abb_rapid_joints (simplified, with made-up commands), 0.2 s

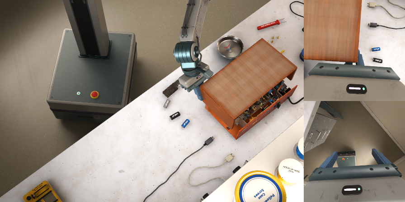R joints 46 0 66 0 -112 0, 724 -239 175, 0 0 -100, 0 -100 0, 110. L joints -5 52 99 28 -75 55, 494 604 84, 31 34 -89, 71 -71 -2, 8. Torso joints 885. Camera 1223 530 1474, -44 -7 -89, -10 99 -3
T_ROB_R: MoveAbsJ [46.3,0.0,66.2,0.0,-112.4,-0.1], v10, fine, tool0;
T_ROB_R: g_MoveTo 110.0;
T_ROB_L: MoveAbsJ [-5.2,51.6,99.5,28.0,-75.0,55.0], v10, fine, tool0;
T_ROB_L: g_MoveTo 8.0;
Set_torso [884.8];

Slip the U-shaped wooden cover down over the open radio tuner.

T_ROB_R: MoveAbsJ [46.3,0.1,66.2,0.1,-112.4,-0.1], v10, fine, tool0;
T_ROB_L: MoveAbsJ [-5.8,49.8,98.3,25.5,-73.0,54.7], v80, fine, tool0;
T_ROB_L: g_MoveTo 0.0;
